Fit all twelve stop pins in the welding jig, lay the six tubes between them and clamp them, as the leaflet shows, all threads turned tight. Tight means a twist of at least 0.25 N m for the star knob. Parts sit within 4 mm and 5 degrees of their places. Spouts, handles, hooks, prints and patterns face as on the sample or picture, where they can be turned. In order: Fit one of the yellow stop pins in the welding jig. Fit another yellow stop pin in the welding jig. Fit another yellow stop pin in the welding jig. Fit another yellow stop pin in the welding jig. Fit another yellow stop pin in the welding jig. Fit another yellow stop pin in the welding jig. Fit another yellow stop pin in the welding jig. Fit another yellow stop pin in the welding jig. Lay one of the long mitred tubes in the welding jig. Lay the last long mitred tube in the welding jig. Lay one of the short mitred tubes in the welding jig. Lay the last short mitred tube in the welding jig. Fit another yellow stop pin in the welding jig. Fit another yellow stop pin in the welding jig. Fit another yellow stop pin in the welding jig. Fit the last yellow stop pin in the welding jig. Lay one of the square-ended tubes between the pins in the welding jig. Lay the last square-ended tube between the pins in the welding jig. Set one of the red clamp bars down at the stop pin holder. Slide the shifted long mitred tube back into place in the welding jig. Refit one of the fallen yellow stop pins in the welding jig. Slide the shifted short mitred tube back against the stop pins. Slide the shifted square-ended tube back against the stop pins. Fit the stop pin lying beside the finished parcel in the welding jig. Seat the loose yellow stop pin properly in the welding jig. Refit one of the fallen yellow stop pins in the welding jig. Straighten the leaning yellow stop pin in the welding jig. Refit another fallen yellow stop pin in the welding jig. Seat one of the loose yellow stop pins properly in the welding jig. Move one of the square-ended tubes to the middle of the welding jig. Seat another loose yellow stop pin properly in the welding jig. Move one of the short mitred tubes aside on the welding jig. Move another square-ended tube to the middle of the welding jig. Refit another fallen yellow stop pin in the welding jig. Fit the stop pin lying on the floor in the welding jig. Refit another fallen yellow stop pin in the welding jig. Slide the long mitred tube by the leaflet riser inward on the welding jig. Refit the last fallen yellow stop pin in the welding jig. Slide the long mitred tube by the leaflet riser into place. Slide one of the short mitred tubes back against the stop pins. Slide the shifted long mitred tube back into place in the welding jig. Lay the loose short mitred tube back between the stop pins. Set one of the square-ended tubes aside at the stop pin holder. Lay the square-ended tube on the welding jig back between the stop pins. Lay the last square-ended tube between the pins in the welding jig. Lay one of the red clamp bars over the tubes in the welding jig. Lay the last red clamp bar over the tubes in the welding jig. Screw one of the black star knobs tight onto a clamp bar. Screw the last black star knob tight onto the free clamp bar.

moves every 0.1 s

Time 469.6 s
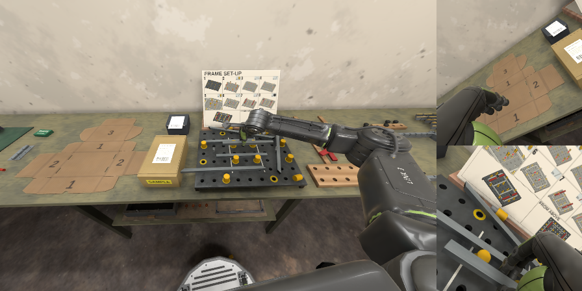C545 R530619376503600502499498600009t515533624i524557626m506558625r490543556l478541551e596564310 L382554281500600499517499401096t515512623i521394624m504394625r487393622l472396602e374543193 E490545

hold
R501499499
hold
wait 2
R502498498
hold
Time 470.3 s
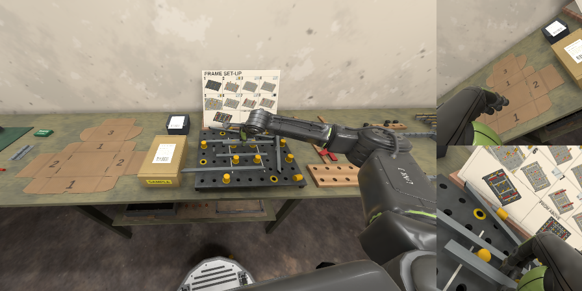C545 R531620375503600501499499600009t515533624i524557626m506558625r490543556l478541551e596564310 L382554281500600499517499401096t515512623i521394624m504394625r487393622l472396602e374544193 E490545

hold
hold
R501503500
R501508500
R500513499500499500500
R500514499
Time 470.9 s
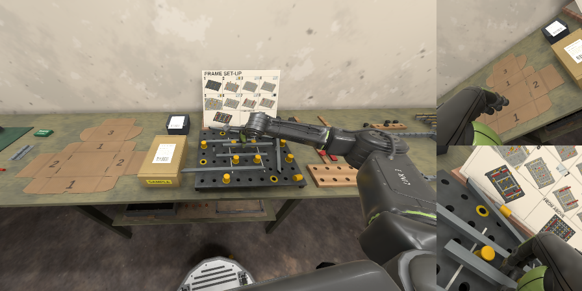C545 R531624375503600501499499600009t515533624i524557626m506558625r490543556l478541551e596566310 L382554281500600499517499401096t515512623i521394624m504394625r487393622l472396602e374544193 E490545

R501514499
R501512499e499503500
R501508499e498501501
R501504499e501501499
Re500501500
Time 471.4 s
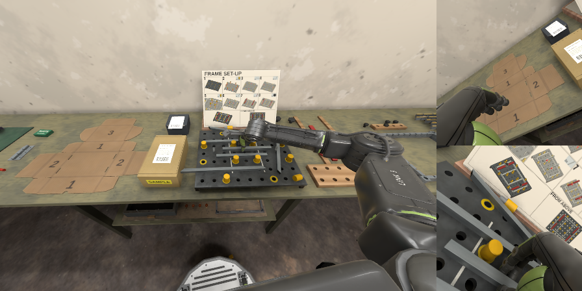C545 R531629375503600502499499600009t515533624i523557626m506558625r490543556l478541551e595568310 L382554281500600499517499401096t515512623i521394624m504394625r487393622l472396602e374543193 E490545

R501500499
hold
hold
Rt502513496i499493497m499494497
Rt499500500i500499500m500499500
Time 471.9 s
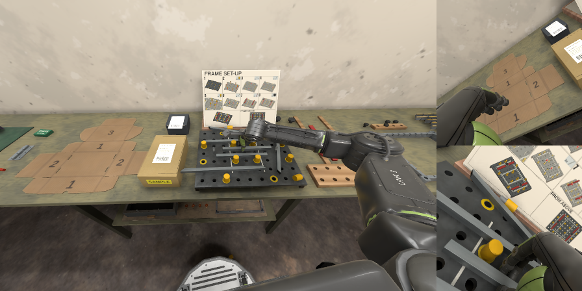C545 R531629375503600502499498600010t515532624i524557626m506558625r490543556l478541551e595568310 L382554281500600499517499401096t515512623i521394624m504394625r487393622l472396602e374544193 E490545

Rt500498500i500502500m500502500
Rt500496500i500504500m500504500
Rt500491500i500512500m500512500r500499502l500499501
Rt500490500i500514499m500512500r500498504l501498505
Rt500495500i500509500m500508500r500499503l500499504
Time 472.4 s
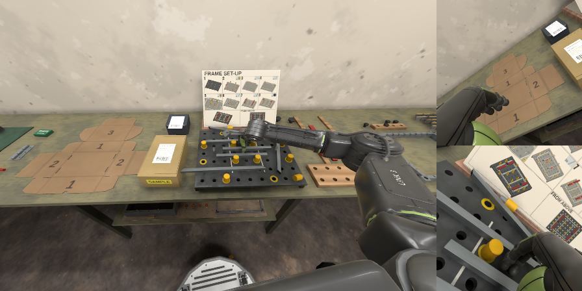C545 R531629375503600501499499600032t515522624i524569626m506569625r490541559l478540553e595568310 L382554281500600499517499401096t515512623i521394624m504394625r487393622l472396602e374544193 E490545

Rr500499506l501498504
Rt500502500l501499504
Ri500499500r500499505
R501495499l500501503
R501489499r500500502l500500502
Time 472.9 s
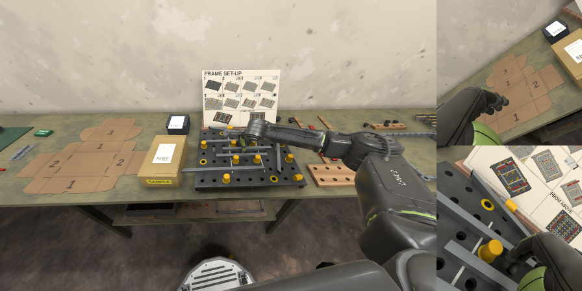C545 R531628375503600501499499600032t515524624i524570626m506570625r490540565l479539558e595568310 L382554281500600499517499401096t515512623i521394624m504394625r487393622l472396602e374544193 E490545

R501478499
R502467499r500500501
R505461495501499497500
R509462489502497492500e507480498
R514469485503495488500e508479497
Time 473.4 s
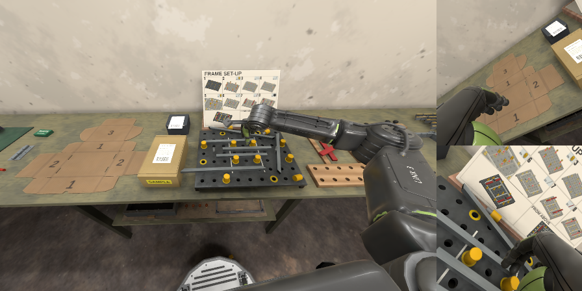C545 R533611373510599504495496600032t515524624i524570626m506570625r490540566l479539559e598561310 L382554281500600499517499401096t515512623i521394624m504394625r487393622l472396602e374544193 E490545

R517481482503494486500e509485495
R519491480503494485500
R518496481504494485500
R518500481505494485500
R518501481505494485500
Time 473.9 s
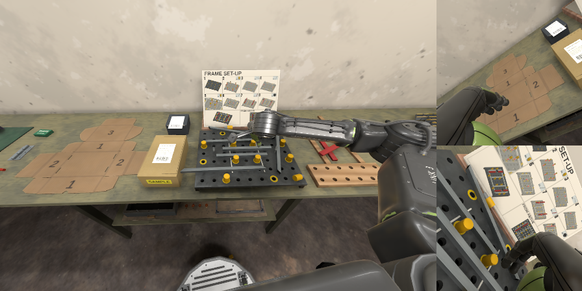C545 R542607364533593513484492598032t515524624i524570626m506570625r490540566l479539559e602556306 L382554281500600499517499401096t515512623i521394624m504394625r487393622l472396602e373544193 E490545

R515501484504495488500
R510503489503497492500
R506504494502499495500
R503502497
R501500499
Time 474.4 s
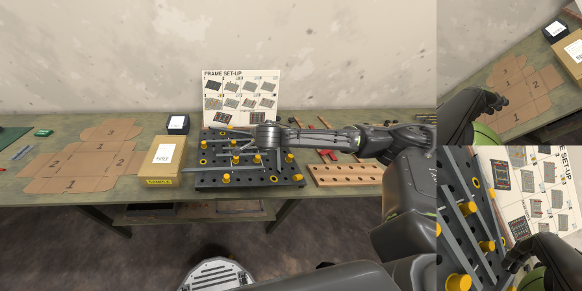C545 R547609359545587520478490597032t515524624i524570626m506570625r490540566l479539559e605557305 L382554281500600499517499401096t515512623i521394624m504394625r487393622l472396602e373544193 E490545

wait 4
R501500500
hold
R501500500
hold
hold
B499499500
B493494500
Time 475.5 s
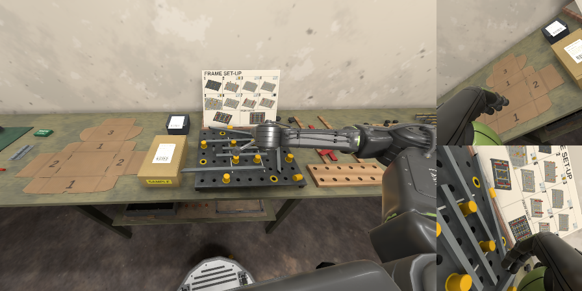C545 R548609360545587519478490597032t515524624i524570626m506570625r490540566l479539559e605557304 L382554281501600499517499401096t515512623i521394624m504394625r487393622l472396602e374543193 E490545

B482485499
B470474498
B462467498
B460466499
B464469499
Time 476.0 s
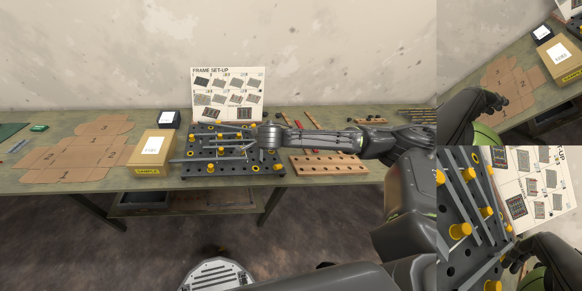C545 R548609359545587520478490597032t515524624i524570626m506570625r490540566l479539559e605557304 L383553280500600499517499401096t515512623i521394624m504394625r487393622l472396602e373543193 E490545

B473476499
B485486499
hold
hold
hold
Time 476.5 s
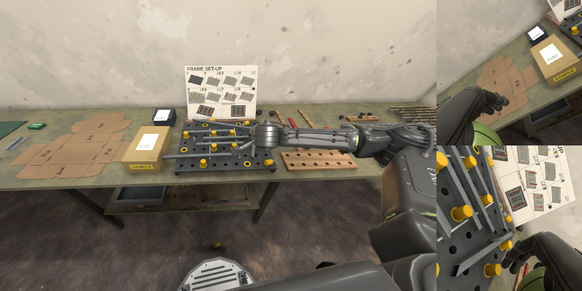C545 R547609360545587519477490597032t515524624i524570626m506570625r490540566l479539559e605557304 L382554281501600499517499401096t515512623i521394624m504394625r487393622l472396602e374544193 E490545

hold
hold
hold
hold
hold
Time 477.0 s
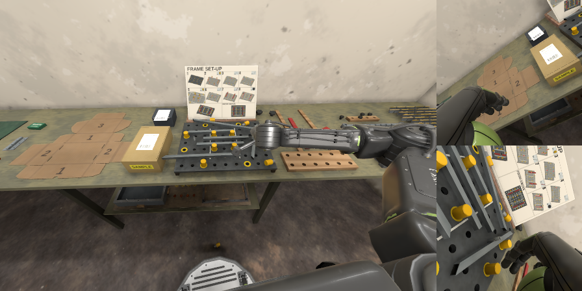C545 R547609360545587519478490597032t515524624i524570626m506570625r490540566l479539559e604557305 L382554281500600499517499401096t515512623i521394624m504394625r487393622l472396602e373544194 E490545

hold
R502501497501499498500
R506504494502498496500
R511509489503497492500
R514513485504496489500
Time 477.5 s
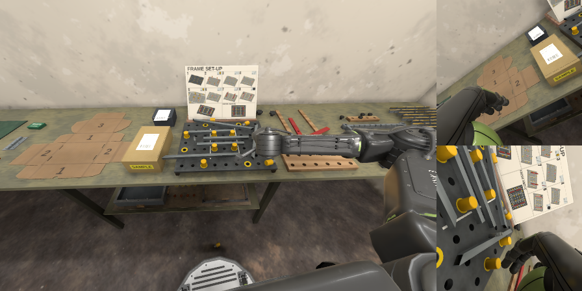C545 R551611357551582524473489596032t515524624i524570626m506570625r490540566l479539559e606558304 L382554281500600499517499401096t515512623i521394624m504394625r487393622l472396602e373544193 E490545

R515517483505495488500
R515520484505495489500
R510519489504496493500
R505515494502498496500
R502508498
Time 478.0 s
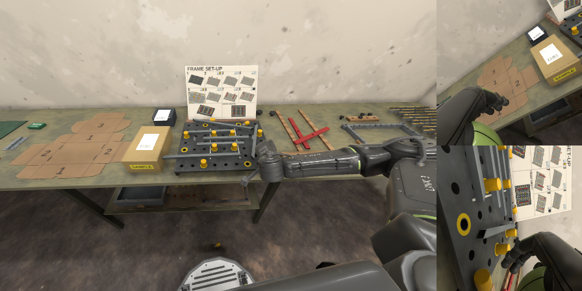C545 R556620351561573533465487593032t515524624i524570626m506570625r490540566l479539559e608563301 L382554281500600499517499401096t515512623i521394624m504394625r487393622l472396602e373544193 E490545

hold
hold
hold
R501504500498499500500
R501509500497498499500
R501514499
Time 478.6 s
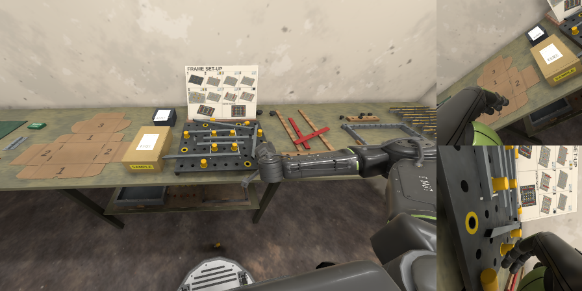C545 R556623351561573532464490593032t515524624i524570626m506570625r490540566l479539559e607564301 L382554281500600499517499401096t515512623i521394624m504394625r487393622l472396602e373544193 E490545

R500516499499499500500e497504502
R500514499e497504502
R501509500e497502502
Re499500501
R501500500
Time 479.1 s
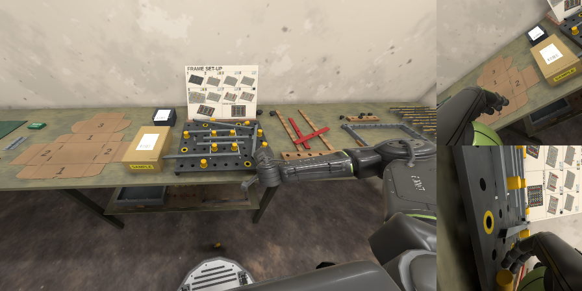C545 R556628351561573532463491593032t515524624i524570626m506570625r490540566l479539559e606565302 L382554281500600499517499401096t515512623i521394624m504394625r487393622l472396602e373544193 E490545

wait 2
Rt500511500i500494500m500489500
hold
Rt500505500i500493500m500494500
Rt500498499i500493499m500500499
Rt501507498i499496499m500495498r500500499
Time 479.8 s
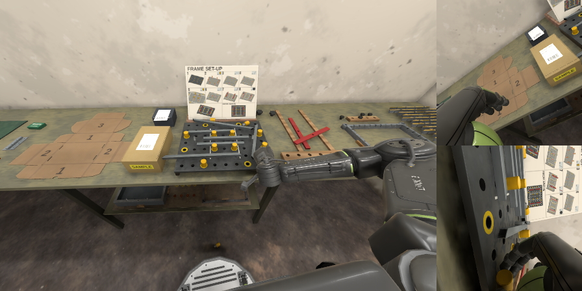C545 R556628351561573532463490593021t515528625i524564626m506564626r490540566l479539559e606565302 L382554281500600499517499401096t515512623i521394624m504394625r487393622l472396602e373544193 E490545

Rt501516496i499495498m500492497r500500497l501501498
Rt502520495i499495498m500492497
Rt501515496i499495499m499494498r500500497l501501497
R501498499i499495498r500500497l501500497
R501495499m499493497
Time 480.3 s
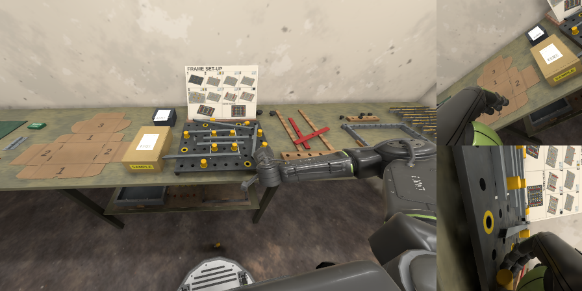C545 R556628351561573532463491593019t515530624i524564626m506563626r490540562l479540556e606565302 L382554281500600499517499401096t515512623i521394624m504394625r487393622l472396602e373544193 E490545

R500491500i499494498r500500497l500500498
R500490500
R501493500t500513496r500500497l500500498
R501496499t500514496m500492497l500501498
Rt500516495i499493498r500501497l500501498
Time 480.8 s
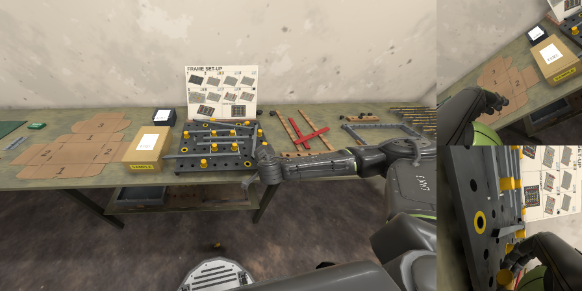C545 R556625351561573532463491593018t515530624i524564625m506563625r490540559l479540553e607564302 L382554281500600499517499401096t515512623i521394624m504394625r487393622l472396602e373544193 E490545

Rt500517495i499492498m500491497l500501498
Rt500518494m500490496
R501495500r500501499l500501499
R501488500
R500480500499500501500
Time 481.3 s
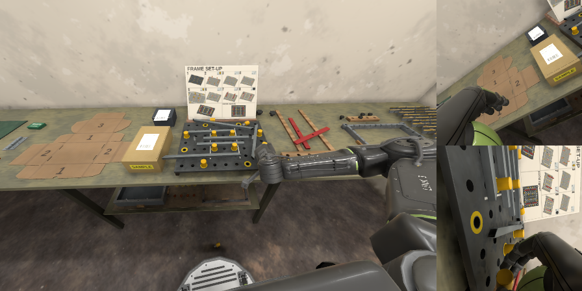C545 R556624351561573532463491593018t515530624i524564625m506563626r490541557l478541551e607563301 L382554281500600499517499401096t515512623i521394624m504394625r487393622l472396602e373544193 E490545

R498473499498500504500r499502499
R497473500497499508500
R495478500495499513500
R494483501494499516500
R493488501494498517500
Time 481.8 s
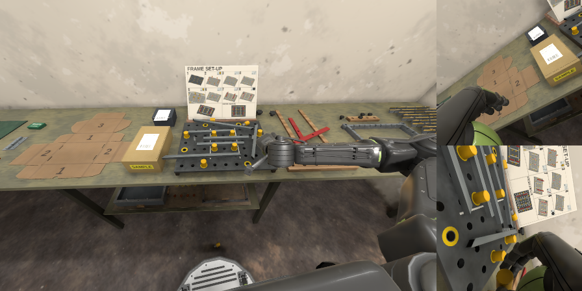C545 R553612351546585526464491593018t515530624i524564625m506563626r490543556l478542551e613557297 L382554281500600499517499401096t515512623i521394624m504394625r487393622l472396602e373544193 E490545

R493492501494498517500
R494494501494499518500
R494495501494499518500
R494496501493498517500
R493497501493498517500e508496489
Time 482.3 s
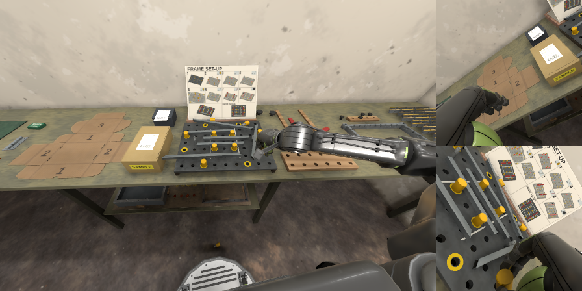C545 R548610352516597517464490593018t515530624i524564625m506563626r490543556l478542551e619556289 L382554281500600499517499401096t515512623i521394624m504394625r487393622l472396602e373544193 E490545

R493498501494499517500e507495490
R494499501494499517500e507500489
R494499501493498517500e506503490
R494500501493498517500e506502491
R493500501494498517500e505499493
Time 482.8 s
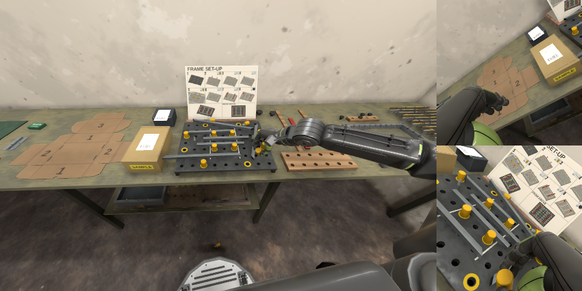C545 R543610352488599506465490593018t515530624i524564625m506563626r490543556l478542551e622556284 L382554281500600499517499401096t515512623i521394624m504394625r487393622l472396602e373544193 E490545

R493500501494499517500e503502494
R493501501493499517500e502504496
R493504501493498517500e501504498
R493507501494498517500e500503500
R494511501494499516500e499506501
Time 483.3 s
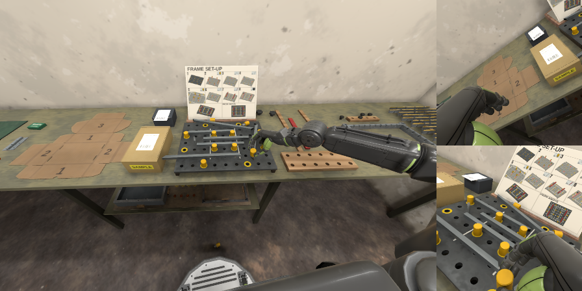C545 R537612352455589492465490593018t515530624i524564625m506563626r490543556l478542551e623557282 L382554281500600499517499401096t515512623i521394624m504394625r487393622l472396602e373544193 E490545

R495516501495499513500
R497518500497499509500
R499518499498500504500
R500512499
R500505499500500500500
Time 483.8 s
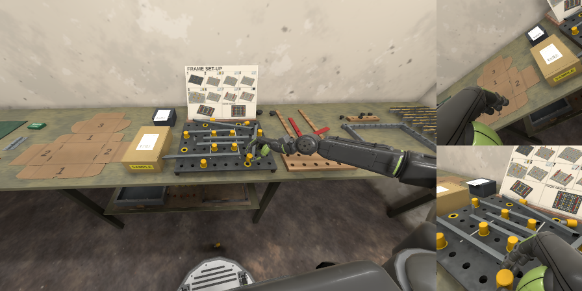C545 R535620353443581487466491594018t515530624i524564625m506563626r490543556l478542551e622561284 L382554281500600499517499401096t515512623i521394624m504394625r487393622l472396602e373544193 E490545

hold
hold
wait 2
Rt500517495m499489495
R500498500
hold
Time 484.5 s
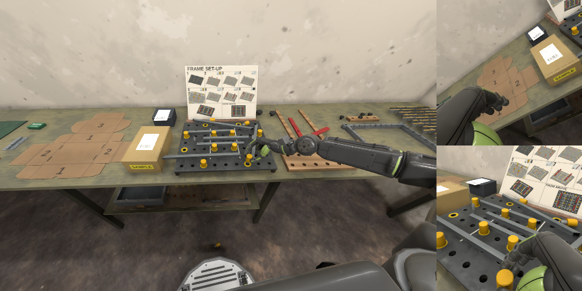C545 R535620353443581487466491593018t514530624i524564625m506563625r490543556l478542551e622561284 L382554281500600499517499401096t515512623i521394624m504394625r487393622l472396602e373544193 E490545

hold
hold
R500501500498499500500
R499503500496499499500
R499504501496499499500
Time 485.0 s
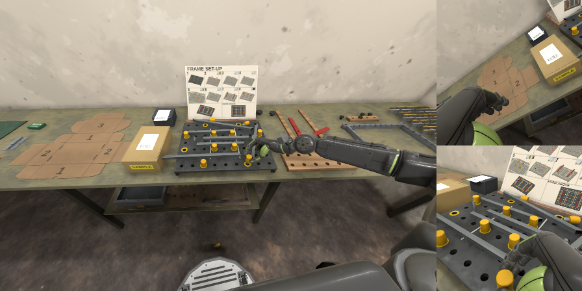C545 R535621353444581484465494593018t514530624i524563625m506562625r490543556l478542551e621562285 L382554281500600499517499401096t515512623i521394624m504394625r487393622l472396602e373544193 E490545

R500505501
R501507500
R501509499
R501510499
R500508500
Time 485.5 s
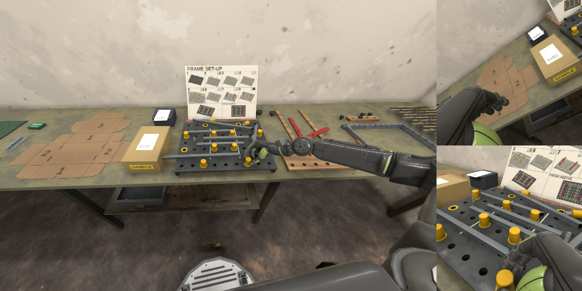C545 R535625353444581483464495593018t514530624i524563625m506562625r490543556l478542551e620564286 L382554281500600499517499401096t515512623i521394624m504394625r487393622l472396602e373544193 E490545

R500504500
R500501499500500499500
R501499499
hold
Rt500514496i499495499m500492497
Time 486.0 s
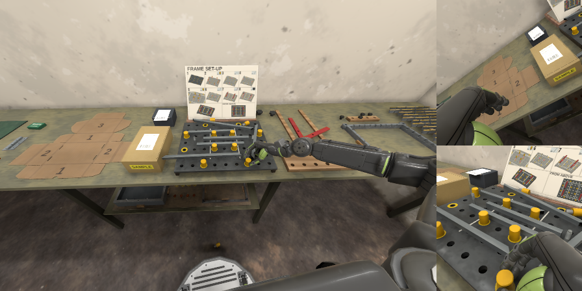C545 R535627353445582483464496593018t514530625i524563625m506562625r490543556l478542551e620564286 L382554281500600499517499401096t515512623i521394624m504394625r487393622l472396602e373544193 E490545

R500499500t500505499i500498500m500497499
Rt500499500i500501500m500501500
Rt500497500i500503500m500503500
Rt500495500i500505500m500505500
Rt500491500i500510500m500510500r500498504l500499504
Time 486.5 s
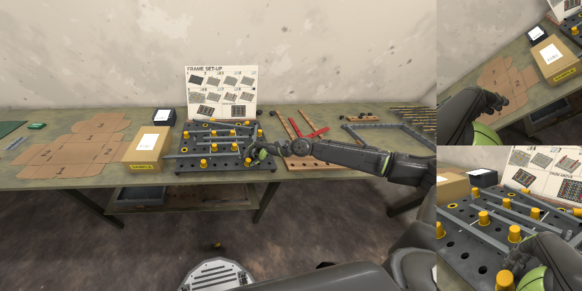C545 R535627353445581483464496593026t514526625i524568626m506567626r490543556l478542551e620564287 L382554281500600499517499401096t515512623i521394624m504394625r487393622l472396602e373544193 E490545

Rt501493500i500507500m500508500l500499503
Rt501496500i500504500m500505500r500498507l501498506
Rr500500504l501499503
Rr500500504l500500503
Rl500500502
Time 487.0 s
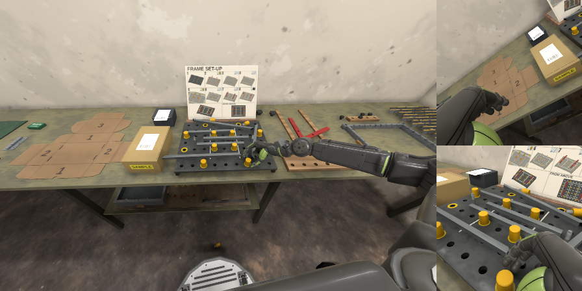C545 R535627353445581483464496593038t515520625i524573626m506573626r490541563l478540557e620564287 L382554281500600499517499401096t515512623i521394624m504394625r487393622l472396602e373544193 E490545

Rr500500502e500504499
Rr500500502e501512495
Rl501500501e501514494
Rr500499501e500514495
Rm501500500r500499501e500515494
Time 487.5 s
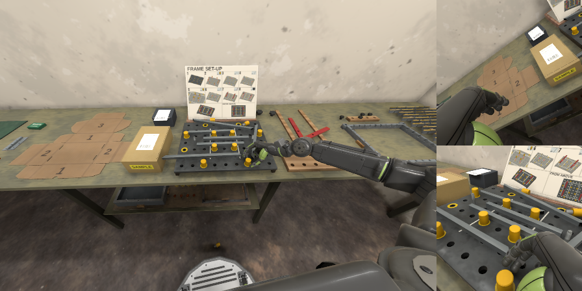C545 R535627353445581483464496593038t515520625i524573626m506573626r490541566l479539559e620569285 L382554281500600499517499401096t515512623i521394624m504394625r487393622l472396602e373543193 E490545

Re499517494
Re499516494
Re498516495
Re497518494
Re497518493
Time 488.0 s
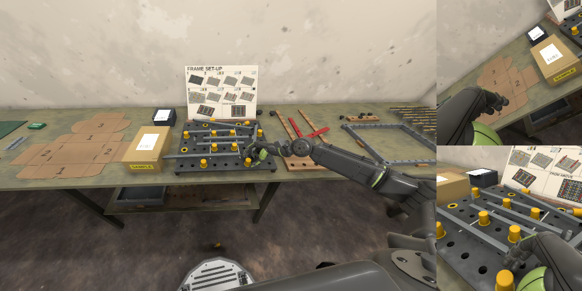C545 R535627353445581483464496593038t515520625i524573626m507573626r490540566l479540559e619578281 L382554281500600499517499401096t515512623i521394624m504394625r487393622l472396602e373544193 E490545

Re496519493
Re495519494
Re493522493
Re491524493
Re489525493
